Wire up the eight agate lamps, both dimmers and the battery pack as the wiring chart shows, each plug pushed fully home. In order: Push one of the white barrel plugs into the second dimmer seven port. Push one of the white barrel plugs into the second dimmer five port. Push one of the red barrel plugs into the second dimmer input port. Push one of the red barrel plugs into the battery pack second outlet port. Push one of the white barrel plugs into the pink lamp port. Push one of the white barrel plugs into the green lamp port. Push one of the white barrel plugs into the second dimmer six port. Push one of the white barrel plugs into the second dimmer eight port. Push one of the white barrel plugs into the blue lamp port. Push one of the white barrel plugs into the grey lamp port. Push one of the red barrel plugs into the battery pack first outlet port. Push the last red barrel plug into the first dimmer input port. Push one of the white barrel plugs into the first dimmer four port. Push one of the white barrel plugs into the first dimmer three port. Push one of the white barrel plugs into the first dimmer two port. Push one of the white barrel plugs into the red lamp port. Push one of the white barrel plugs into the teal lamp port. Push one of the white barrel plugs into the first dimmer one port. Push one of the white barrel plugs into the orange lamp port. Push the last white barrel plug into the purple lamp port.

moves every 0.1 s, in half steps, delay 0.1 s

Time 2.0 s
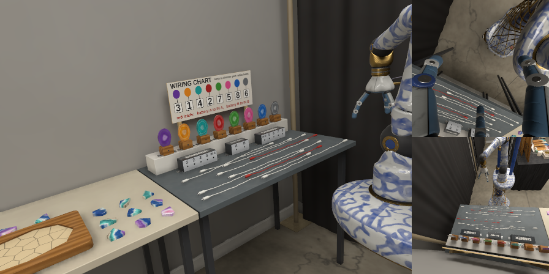C515 R661568519500600501421501439142t500418647i571541647m429541647e647488441

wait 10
R500494500
R500480500e500482500
R500464500e500464500
R500454500e500454500
R500456500e500456500
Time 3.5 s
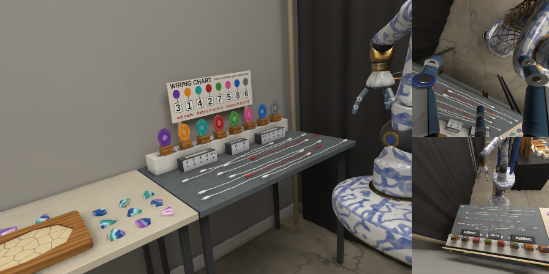C515 R661563519500600501421501439142t500418647i571541647m429541647e647484440

R500466500e499460503
R500484500e499476503
hold
hold
hold
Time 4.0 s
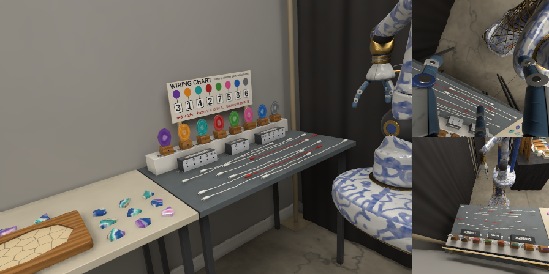C515 R661557519500600501421501439142t500418647i571541647m429541647e647477441

hold
hold
B504499499
B511497498
B520495497
B528493496
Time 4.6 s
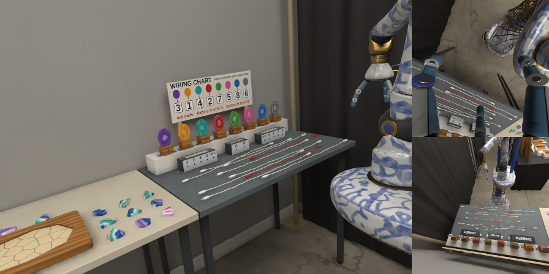C515 R661557522500600501421501439142t500418647i571541647m429541647e646477443

B535490494
B540489493
B545488493
B547487492
B547487492
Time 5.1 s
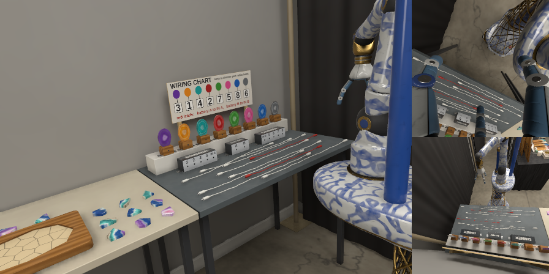C515 R654557541500600501419501441142t500418647i571541647m429541647e639477461

B546488492
B543488493
B539489494
B533491495
B525494496
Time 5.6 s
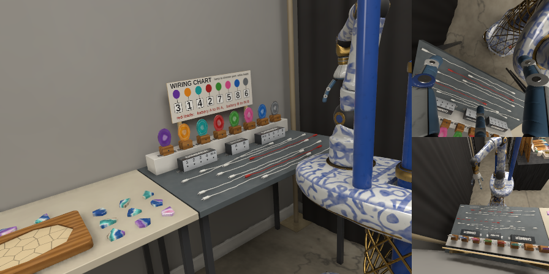C515 R649557563500600501418501443142t500418647i571541647m429541647e631477483

B516496497
hold
hold
hold
hold
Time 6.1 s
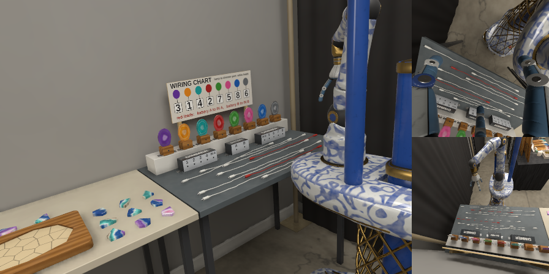C515 R647557568500600501417501444142t500418647i571541647m429541647e628477490

hold
hold
R495504509498512501500t500502500i498499500m502499500
R487510520496526502500t500508500i493496500m507496500
R480516532495542503500t500512500i490494500m510494500
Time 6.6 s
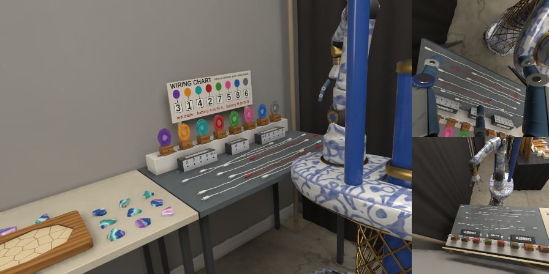C515 R646558569500600500414500449142t500420647i569540647m431540647e628477491

R476520538492552502500t500511500i491495500m509495500
R474522543492558502500t500508500i491495500m509495500
R473522544493558503500t500506500i491495500m509495500
R474522542493558503500t500505500i491495500m509495500
R474522542493558503500t500505500i491495500m509495500
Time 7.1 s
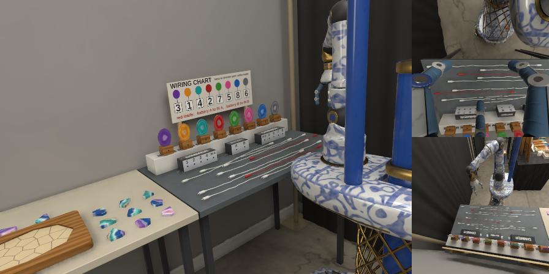C515 R640563579496600494400496495110t500435647i554531647m446531647e622476507

R474522543493560503500t500507500i491495500m509495500
R474522543494560505500t500508500i491494500m509494500
R474524542496558506500t500508500i490494499m510494499
R474522542499558507500t500508500i490494495m510494495
R475522541500558509500t500508499i489494490m511494490
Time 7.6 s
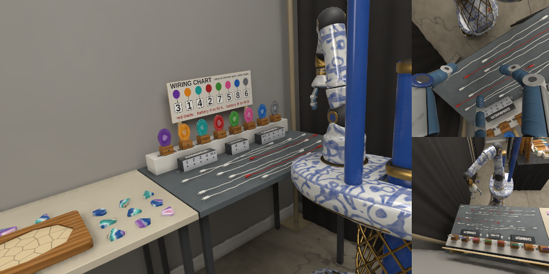C515 R632570590488599492412493548081t500446647i540523646m460523646e617479522

R475522541500558509500t500508499i489494487m511494487
R474522542500558509500t500510495i491495491m509495491
R474522542500558509500t500511491i497498495m503498495
R474522542500560509500t500512488i498499499m502499499
R474522542500560509500t500511492i499499499m501499499
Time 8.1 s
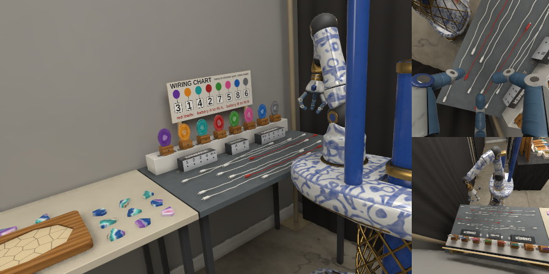C515 R625575602478597500450489586049t500463640i526515633m474515633e614483531

R473522540502558508500t500508499i492495496m508495496
R473522540503558507500t500495504i499499500m501500500
R474522539505558506500t500497500i501501501m499501501
R472522538508558507500t500501496
R472522538510560506500t500503496i498499499m502499499e473504500
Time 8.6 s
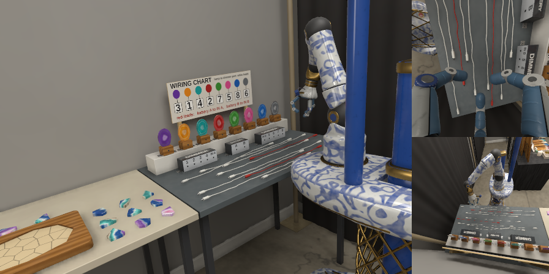C515 R618582613475596515502485599043t500467636i524514632m476514632e610485535

R472522538509560505500t500509496i489493494m512493494e470506501
R471522541509558505500t500500499i500500501m500499500
R471522541509558505500t500500499i504503502m496502502
R471522541509558505500t500498501m493504503
R471522541509558505500i503502501
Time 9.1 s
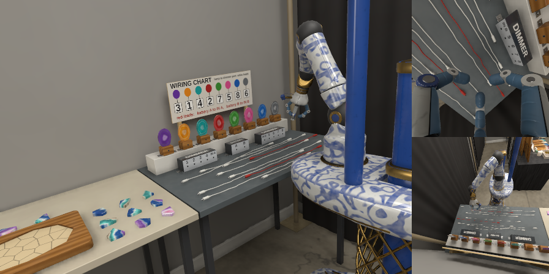C515 R610588624483593533554481582038t500471632i523513632m477513632e603487537

R471522541510560502500
R471522541511560499500
R468522540510558497500
R469522542510558497500
R469520542511558495500e386580508
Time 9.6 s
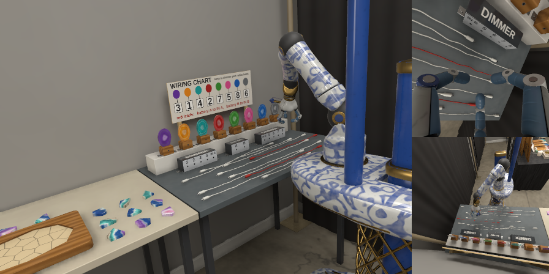C515 R603594636502590543588478541041t500471633i524514633m475514632e586495540

R469522542511558495500
R472522538512558497500
R479526535512560497500
R485530529511560495500
R492534524509558496500
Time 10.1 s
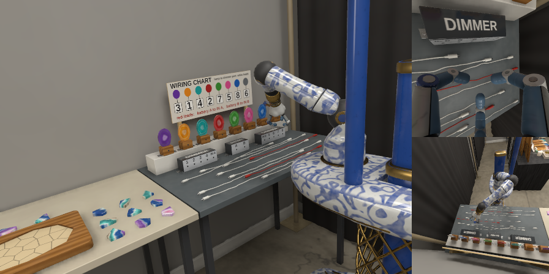C515 R597600645529586542596474488041t500471633i524514633m475514632e561519543

R501534515506550495500
R509532509506540495500
R506522504505526496500
R505512502502514499500
hold
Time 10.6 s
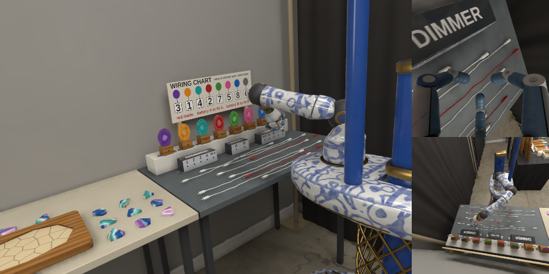C515 R598608648546583532584472454041t500471633i524514633m475514632e554541549

hold
hold
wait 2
R508508512500498500500t500507500i495497500m505498500
R516516523500496500500t500513500i490494500m509495500
R525526537500494500500t500508500i493495500
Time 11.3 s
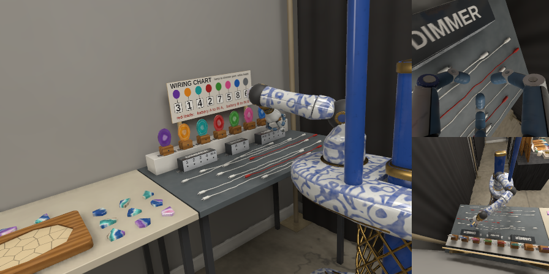C515 R599609649546583532584472453039t500473633i524514633m476514632e555542550

R530532543500492500500t500504497i494496496m506496497
R531536545500492500500t500498500i498499500m501499500
R530536543503492501500t500501501i498499501m502499501
R521532530503494501500t500502501
R512526516t500505497i494496496m506496496
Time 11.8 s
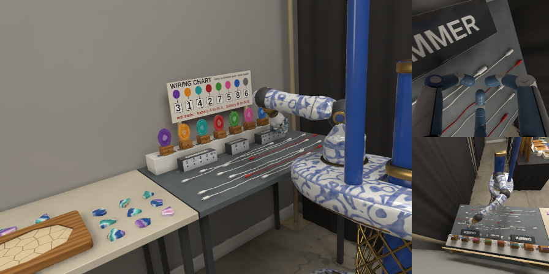C515 R606617660544583535586472458021t500481633i515509632m484509632e563548560

R505524506500498500500t500511493i485491489m515491489
R504522503t500502499i497498498m503498498
R504516500t500497503i505503504m495503504
R504510498m493505506
R503506496
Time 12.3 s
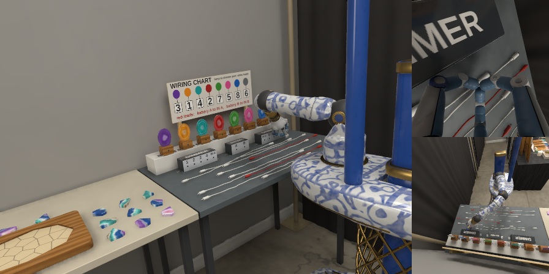C515 R608623662543583535587472459007t500487630i509505629m490505629e565551563

R502504495e495508498
R502502495
R503500496
hold
R500500500
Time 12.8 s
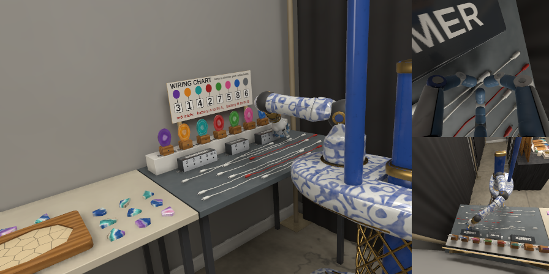C515 R609624661543583536587472459015t500484632i514507632m486508633e564552562

hold
hold
R500502500
R500504500
hold
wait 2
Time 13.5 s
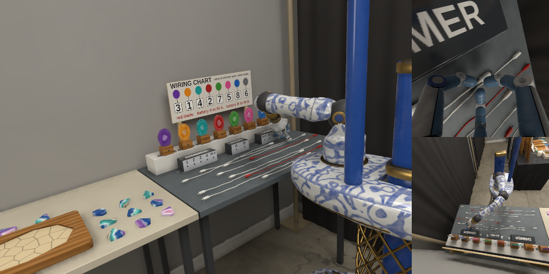C515 R609625661543583536587472459016t500484633i514507632m486508633e564552562

R500502500
R500504500
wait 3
R500502500
R500504500
hold
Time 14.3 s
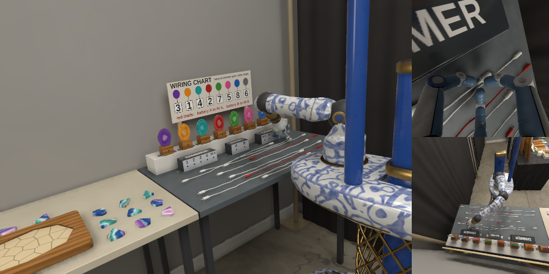C515 R609626661543583536587472459016t500484633i514507632m486508633e564553562

hold
hold
R500502500
R500504500
hold
hold
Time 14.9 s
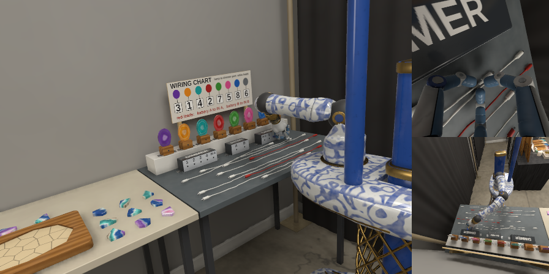C515 R609627661543583536587472459016t500484633i514507632m486508633e564553562

R502500499
hold
R500500500
R500502500
R500504500
hold
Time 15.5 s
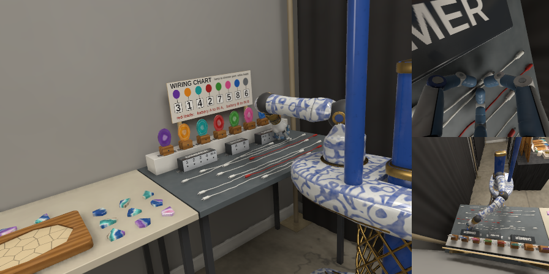C515 R609627661543583536587472459016t500484633i514507632m486508633e564554562

hold
hold
R500502500
R500504500
hold
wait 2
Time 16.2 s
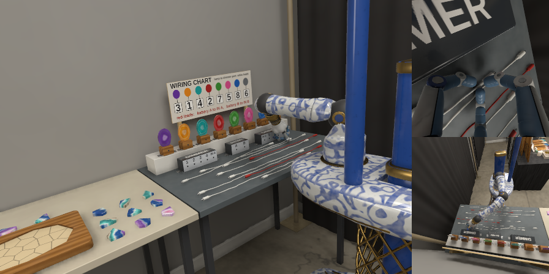C515 R609628661543583536587472459016t500484633i514507632m486508633e565554562

R500502500
R500504500
hold
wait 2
R502504499500506500500
R504508500500512500500
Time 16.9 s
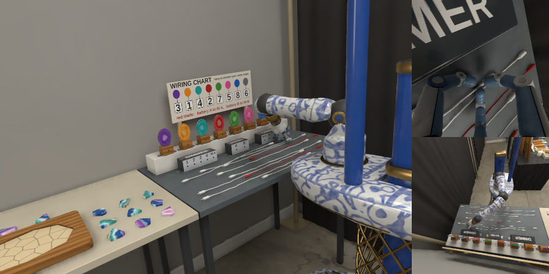C515 R609629661543583536587472459016t500484633i514507632m486508633e565554562

R510508502500510500500
R513504505500506500500
R515504504
R515506504500502500500
R510508502
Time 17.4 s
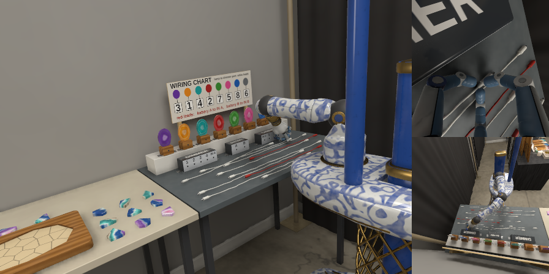C515 R611630662546583533584472454015t500484632i514507632m487508632e567557564

Rm499501501
R504508500m498501501
hold
Rt500499501m498500502
hold
Rt500502501i498499500m500499502
R504512500t500505500i496498500m503498501
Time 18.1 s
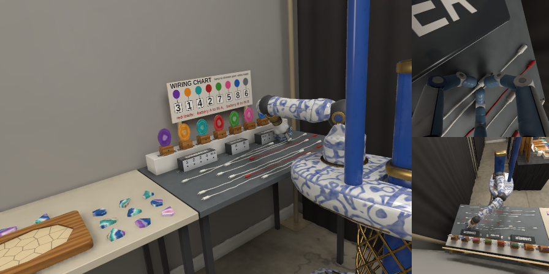C515 R612630662545583533584473453015t500484632i514507632m487507632e567557565

R504514498t500505500m504498500
R504516498t500505500i496498500m504498500
Rt500504500i500501500m499500500
R503516501t500499500i499501500m499500500
R504516500t500503498i494497497m504496497
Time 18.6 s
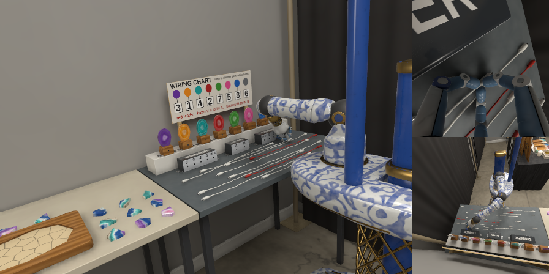C515 R612630662546583533584472453008t500491632i512507632m490507632e567557565

hold
R504514500
R504508500
R504500500
R503492501
R500484500i496498498m505496497
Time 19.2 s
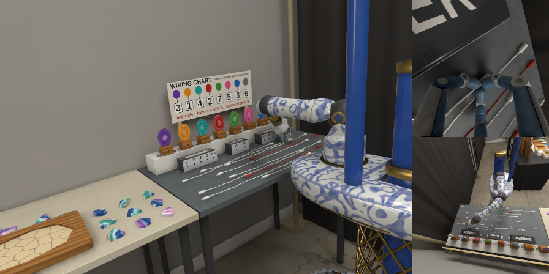C515 R612630662546583532584472453005t500490633i509505631m490506632e567557565

R496472497t500504497i496498498m506496496
R493466495t500505497i496498498m506495496
R496476495t500506496i496498498m507495495
Ri496498498m507494495
Rt500507496i495497497m508494494
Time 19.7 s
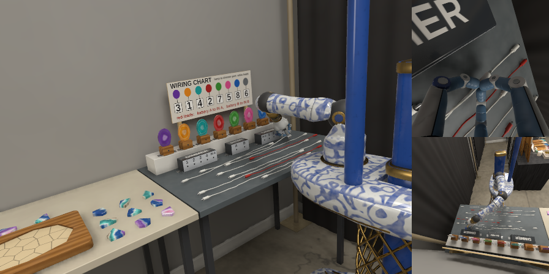C515 R612624661546583532584472453002t500491632i506503629m492507632e566553563

Rt500508495m509493493
R500498500500498500500i494497496m510493492
R501490497502488499500t500509494i493496495m511492491
R502482495503476501500
R504474489503462501500t500510493i492495494m512491490
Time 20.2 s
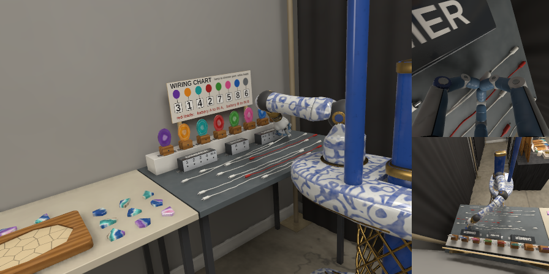C515 R611623661544582536586472458001t500491633i505503630m492507633e565551563

R505470487504452500500i491494493m513490489
R505470482504448500500t500511492
R506474480504446498500i490494492m514490488
R507480477504446498500t500512491i489493491m515489487
R507490472503446501500t500513491m516489486
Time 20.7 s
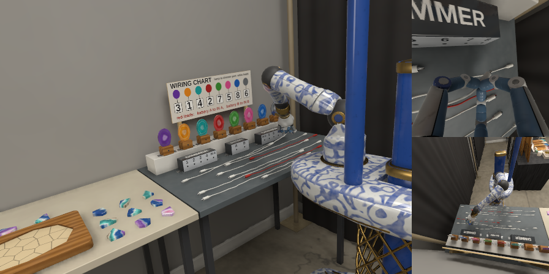C515 R612616658524580554596472498001t500491633i505503630m492507633e571526558

R504500480503448501500t500513490i488493490m516489485
R499506494503452501500t500514490i487492489m517488484
R495512504503452501500t500514489i486492488m517488483
R494518512504446503500t500515488i486491487m518487482
R496522520505444502500
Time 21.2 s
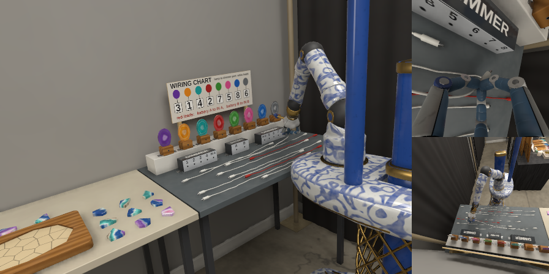C515 R611617655499578562587470539000t500492633i505504630m492507633e614506562

R495526527504444505500t500516488i485490486m519487481
R493530528504446505500t500516487i484490485m520486480
R499532525504452503500
R501528520504462503500t500517486i483489483m521485478
R500520513502474504500
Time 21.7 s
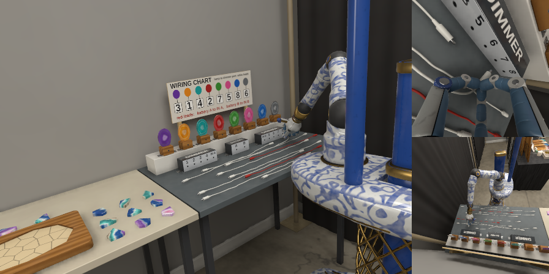C515 R609623661471576559561467572000t500492633i505504630m492507634e644518567

R502514508501486502500t500518485i482489482m522485476
Rt500517486i483489484m521485478
R501504502501496502500t500514489i486491488m518487483
R502502499
Ri486491487m518487482
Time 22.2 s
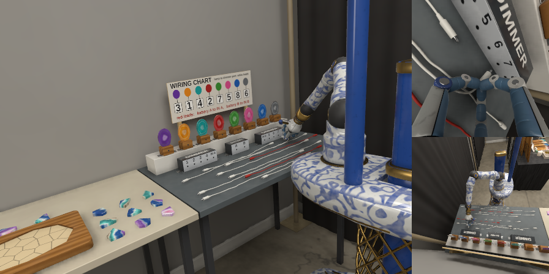C515 R609625663465575556554467577000t500492633i505504631m492507634e650525569

Rt500515488
hold
R498500505
R493496512
R488494517
R486496518
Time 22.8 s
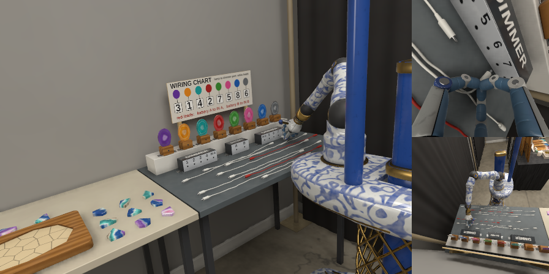C515 R608625664464575556554467578000t500492633i505504631m492507634e650526569

R489500514499502498500
R493500512
R492498511500500500500
R492500511
R490500511t500517486i484490485m520486479
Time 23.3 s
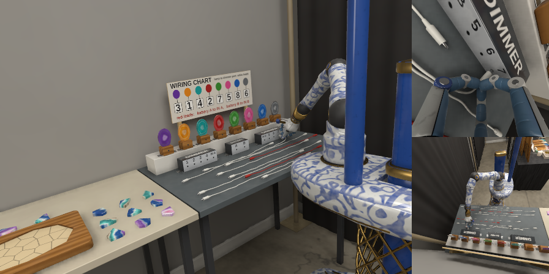C515 R606624667465575556554468578000t500492633i505504630m492507634e645526571

R490500511t500518484i482489482m522485476
R489500514t500520483i480488480m524484474
R489500514
hold
R491500509
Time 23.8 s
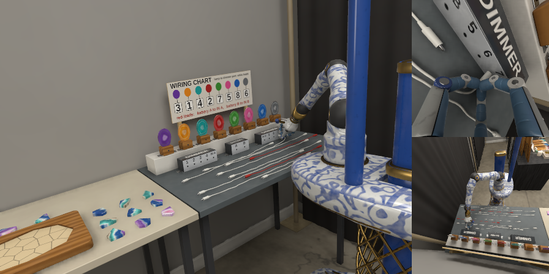C515 R605624669465575556554468578000t500492633i504504630m492507634e644527572

hold
hold
R495502504t500517485i484490483m521486477
R496500502t500503493i497497494m507493489
R500500496t500487499i514507501m490504497
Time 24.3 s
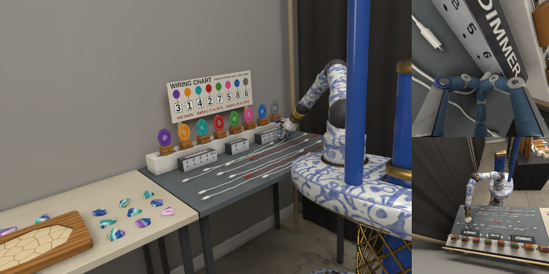C515 R605624669465575556554468578000t500492633i504504630m492507634e644527572

R506498488t500481501i520511503m483508499
R516482477500504500500t500479504i519511505m481509502
R522462467498510501500t500489502i511506502m489506502
R520444464496528500500t500497500m496502501
R513434463493548499500t500501499i501501500
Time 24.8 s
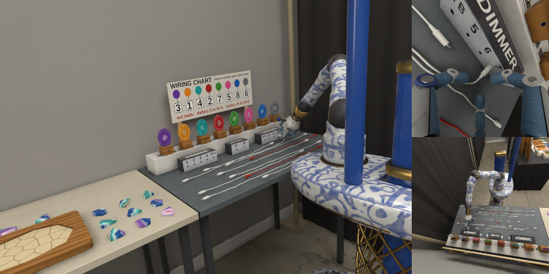C515 R608619664468575558559468574042t500470634i524514633m475515632e646522569

R492438464493558499500t500501499m501500500
R475448466495558498500
R461460470495554498500
R452468474496548500500
R446474475497546499500
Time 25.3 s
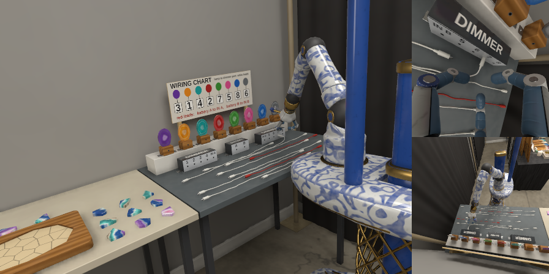C515 R603607655496579562587472541041t500471633i525515632m475515633e614501559

R439480474496550497500e287542436
R429480472496556497500e289576427
R422486471496560497500e306608425
R416496469496562497500
R418510469496562497500
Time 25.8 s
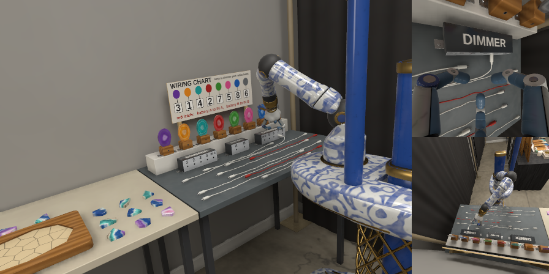C515 R587603647522582553597475499041t500471633i525515632m475515633e566513543

R431522471496562495500
R454536478495554498500
R480548485495542498500
R498540492497528499500
R503524496498514501500
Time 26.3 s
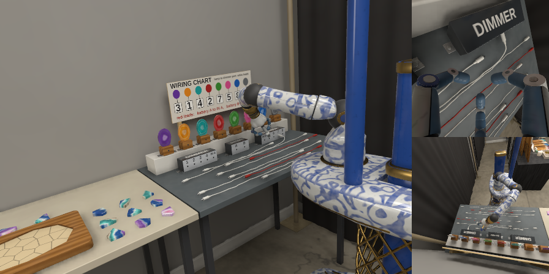C515 R576612640544583534586472456041t500471633i525515632m475515633e548540539

R502510499500506500500
hold
hold
hold
R505506506500492500500t500505500i497498500m503498500
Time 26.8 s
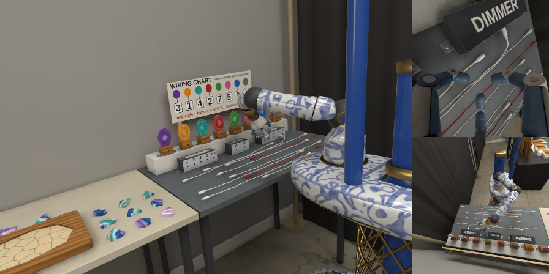C515 R576614640545583532584472453041t500471633i525515632m475515633e548544541

R511514514500486500500t500510500i492495500m508495500
R515520522500480500500t500512500i490494500m510494500
R515524526500474500500t500503498i494496497m506496497
R518526527500472500500t500498500i499499500m501499500
R517528525500472500500t500501500i498499501m502499501
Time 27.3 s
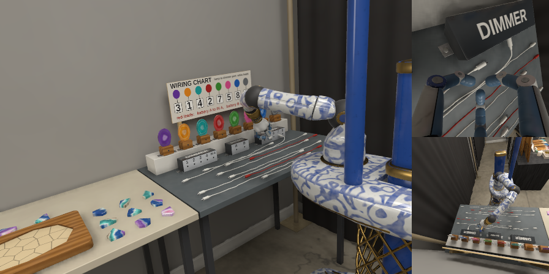C515 R579619645540583539590472467021t500481632i516509631m484509631e550543543

R515530522500474500500
R514532520500476500500t500502500i499500500m501500500
R511532514t500507496i489494493m511494493
R509532509501494502500t500502500i499499500m501499500
R504526505t500503498i495497497m505497497
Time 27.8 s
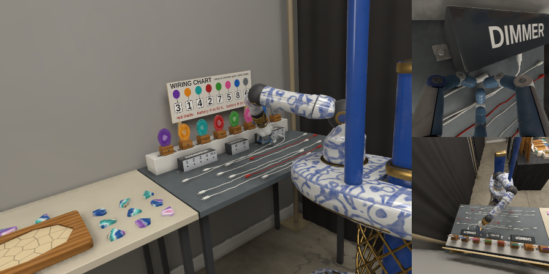C515 R582627650533583545595472484010t500485631i510506630m490506630e553542548

R503518501t500498502i504502503m496502503
hold
hold
R500504500t500498502i502501501m498501501
Rt500502501i498499500m501499501
R500508500t500504501i496498500m503498501
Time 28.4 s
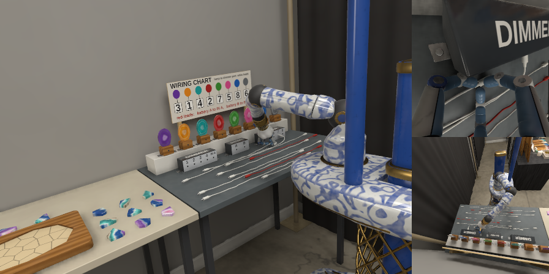C515 R583630651531583546595473485013t500486632i513508632m488507632e554543549

R500512500t500505500
R502514499t500505500i496498500m504497500
R503516501t500503498i495497497m504496497
R503518501i494497496m505496496
Rt500503497
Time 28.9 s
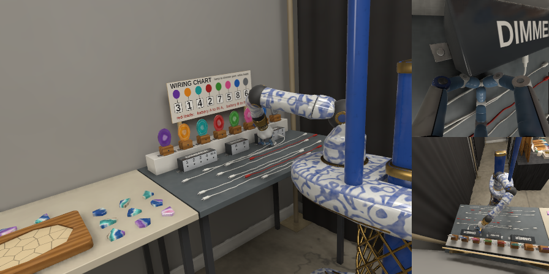C515 R582630651532583546595472485008t500490633i512507633m490507633e554543549

Rt500503498i494497498
R503514501t500504498i495497498m505495496
R503508501
R503500501
R503492501
